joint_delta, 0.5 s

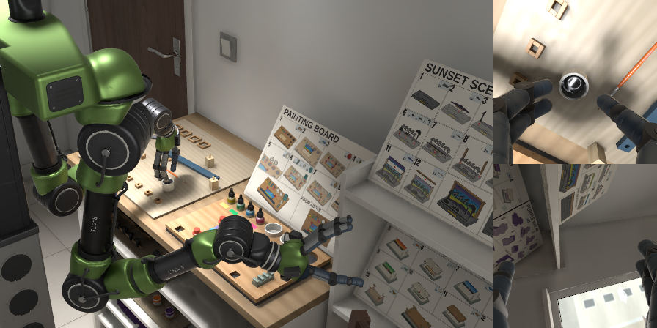R joints 46 -19 141 1 -58 -1, 398 -549 1130, 68 -69 24, -17 17 97, 126, tips 0 -75 146, 12 74 147, -12 74 147. L joints 4 1 117 -15 -83 -157, 501 274 887, -3 -2 -100, 87 49 -3, 47, tips 0 32 145, 12 -31 147, -12 -32 146. Torso joints 621. Base. Camera -433 -1213 1952, 55 66 -51, 77 -64 1

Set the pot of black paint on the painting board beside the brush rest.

R500500500499500501500t500500500i500500500m500500500 L499500494493504505500t500500501i500500500m500500500 B500500500
